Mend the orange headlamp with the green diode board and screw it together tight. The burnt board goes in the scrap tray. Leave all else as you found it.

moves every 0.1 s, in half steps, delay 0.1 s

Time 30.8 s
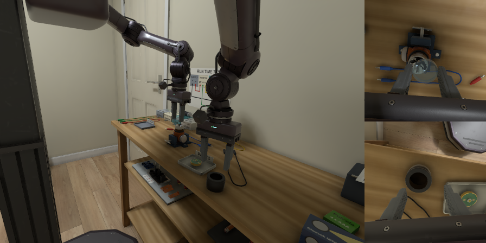C516 R525563372500600500421500562054e508457310 L496555448500600500437500578042e437462490

R463466601 L454506556e457494545
R462474602 L452510555
R461478601e523542587 L451514553
R461482601e533522599 L451518553
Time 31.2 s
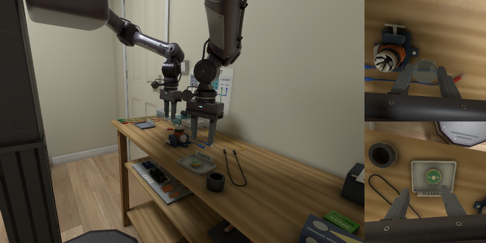C516 R518556392500600500421500562053e510466321 L487557460500600500437500578042e429461498

R463484604e538506607 L454520554
R460486604e533496614 L455524552
R460488604e528488617 L457530551
R460492604e520482620 L460536545
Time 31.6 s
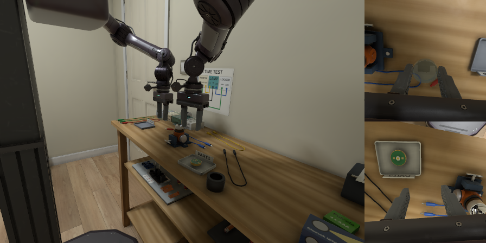C516 R509553418500600500421500561053e519468350 L476563473499600500437500578042e416461506

R461494601e512476620 L465540539
R466500588e501474608 L476540524
R471508573e494476590 L486538512
R484516543e491490556 L494528502502500499500
